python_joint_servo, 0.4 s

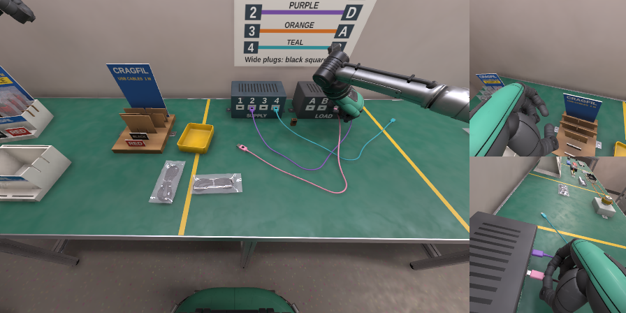R joints 103 40 -96 73 51 -98 143, 674 -352 45, 37 -9 -93, -22 -98 0, 0, tips 18 40 107, 19 51 108, 7 45 63, -10 43 56, -22 42 51. L joints 103 70 -48 107 72 -97 75, 545 336 322, 27 -34 -90, -78 -63 1, 5, tips 17 -32 107, 18 -61 108, 6 -44 74, -10 -40 66, -22 -39 59. Torso joints 154. Base. Head 0 35. Camera 191 0 389, 65 0 -76, 0 -100 0
right.servo_j([1.803, 0.689, -1.677, 1.268, 0.896, -1.709, 2.490])
right.gripper.move(0.000)
right.move_thumb(0.018, 0.040, 0.107)
right.move_index(0.019, 0.051, 0.108)
right.move_middle(0.007, 0.045, 0.063)
right.move_ring(-0.010, 0.043, 0.056)
right.move_little(-0.022, 0.042, 0.051)
left.servo_j([1.801, 1.229, -0.837, 1.864, 1.250, -1.689, 1.316])
left.gripper.move(0.005)
left.move_thumb(0.017, -0.032, 0.107)
left.move_index(0.018, -0.061, 0.108)
left.move_middle(0.006, -0.044, 0.074)
left.move_ring(-0.010, -0.040, 0.066)
left.move_little(-0.022, -0.039, 0.059)
torso.move(0.154)
base.move(0.000, 0.000, 0.000)
head.move(-0.001, 0.617)

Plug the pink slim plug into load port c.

right.servo_j([1.802, 0.703, -1.678, 1.277, 0.881, -1.674, 2.460])
right.move_thumb(0.021, 0.059, 0.094)
right.move_index(0.023, 0.034, 0.095)
right.move_middle(0.007, 0.044, 0.063)
right.move_little(-0.021, 0.042, 0.051)
left.servo_j([1.801, 1.224, -0.840, 1.859, 1.246, -1.689, 1.315])
left.move_thumb(0.018, -0.032, 0.106)
left.move_index(0.018, -0.062, 0.108)
left.move_ring(-0.010, -0.041, 0.066)
left.move_little(-0.021, -0.039, 0.059)
base.move(0.000, 0.000, 0.001)
